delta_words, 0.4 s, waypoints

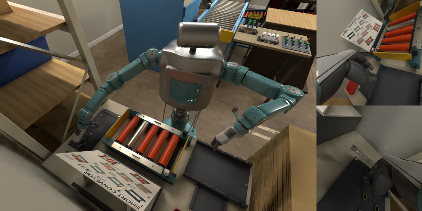R -485 930 463, -3 100 1, -56 -1 -83, 10, tips 18 29 107, 17 65 108, 7 44 74. L 304 694 340, -1 100 0, 89 1 45, 20, tips 15 -29 125, 21 -64 125, 4 -64 125. Base. Camera 941, 1 76 65, 100 -1 0

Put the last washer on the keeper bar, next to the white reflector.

R left 1 down 18 tipaway 0 open 1t500500500i500500500m500500500 L right 0t500500500i500500500m500500500 B500500500
